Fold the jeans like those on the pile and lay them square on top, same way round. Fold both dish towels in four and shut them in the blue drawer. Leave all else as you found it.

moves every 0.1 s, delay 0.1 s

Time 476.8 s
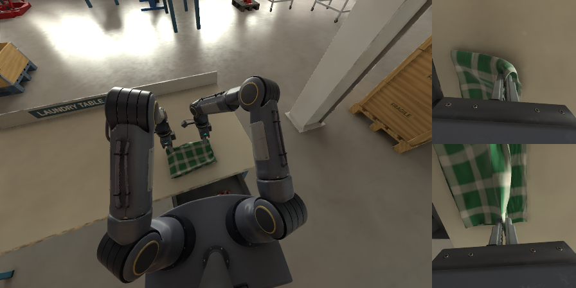C558 R484674367506598483471518594005e531570339 L439674352505598483471518594004e455560313 E488557

R497517508501500500500 L498517507
R498514506502500500500 L498514505501499500500
R498509504501499500511 L499510503501499500512
R499505501
L500501500
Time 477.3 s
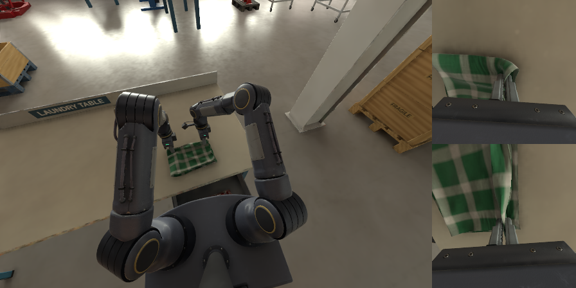C558 R483681370506598484470517594005e528576341 L438681356505598483470518594004e454565316 E488557

hold
hold
hold
R500499500501500500509 L500499499501500500510
R500499501 L500499501
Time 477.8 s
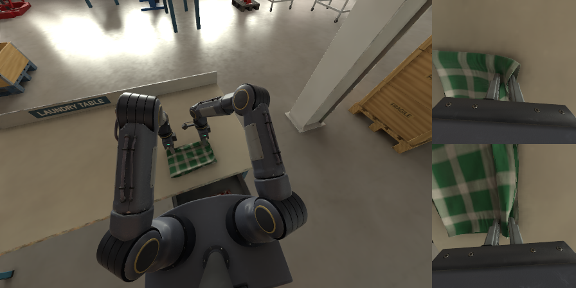C558 R483682370506598484470517594022e528576341 L438682356505598483470518594022e454565316 E488557

R499498503501501501512 L499498504501501501511
R499498504502501501500 L498499505502501501500
R499499505502501501512 L498499505502501501512
R499499504 L499499504502500500500
R499499504502500500509 L499498504502500500509
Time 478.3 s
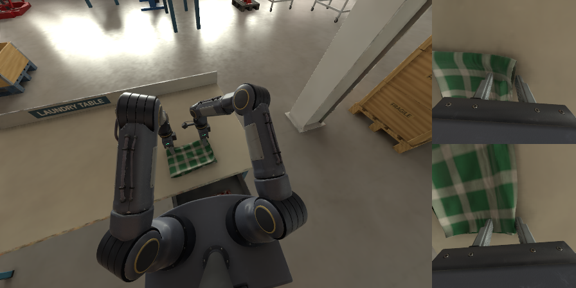C558 R482681372504599486471515594049e528576341 L437681358504599486471515594049e454565317 E488557

R499498504502500500500 L499498504
R499498504502501501500 L498498504501501501500
R499499504 L498499505502501501500
R499499504502500500500 L499499505
R500499502501500500500
